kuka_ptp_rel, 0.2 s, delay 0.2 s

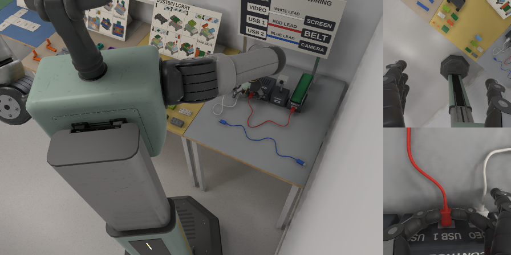R joints 53 50 -89 55 -48 -4 31, 525 -487 731, 10 -1 -99, 47 88 4, 11, tips 0 -17 129, 23 77 145, 0 12 131, -23 77 145. L joints 151 15 -135 81 -84 60 -135, 532 184 1387, 0 0 -100, 0 -100 0, 126, tips 0 76 145, 23 -74 147, 0 -74 147, -23 -74 147. Torso joints 844. Base. Camera -489 -248 1938, 58 4 -81, -6 -99 -10

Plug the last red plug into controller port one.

R: PTP_REL {A1 -0.13, A2 0.15, A3 0.08, A4 0.52, A5 0.09, A6 -0.30, A7 0.24}
R: GRIP(0.0)
L: PTP_REL {A1 0.11, A2 0.17, A3 0.07, A4 0.20, A5 -0.01, A6 -0.07, A7 0.07}
SET_base({forward 0.3, left -0.2, turn_left -0.01})
